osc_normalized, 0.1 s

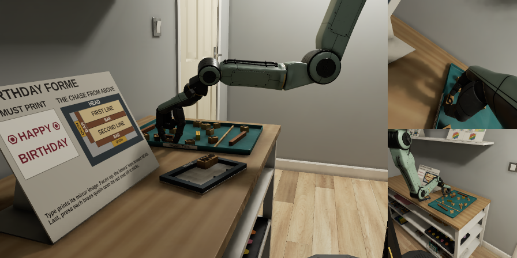R 603 268 32, 5 0 -100, 100 5 5, 13, tips 19 33 149, 21 79 150, 8 53 88, -13 48 79. Base. Camera -53 1205 349, 50 -83 -24, -86 -51 0

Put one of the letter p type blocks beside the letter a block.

[0.000, 0.000, 0.000, 0.000, 0.000, 0.000, 1.00, 0.000, 0.000, 0.000, 0.000, 0.000, 0.000, 0.000, 0.006, -0.008, 0.000, 0.000, -0.010, 0.000, 0.000, 0.000]
